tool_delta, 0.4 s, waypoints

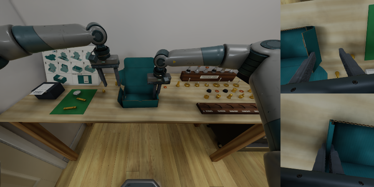R 103 421 471, 0 100 8, -100 0 -3, 9. L -167 319 463, 3 100 8, -100 3 -3, 68. Base. Head 0 40. Camera 452, 0 65 76, 100 0 0

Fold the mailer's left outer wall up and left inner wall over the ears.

R500499501500500500491 L502437529497500500501 B500500500 E500500
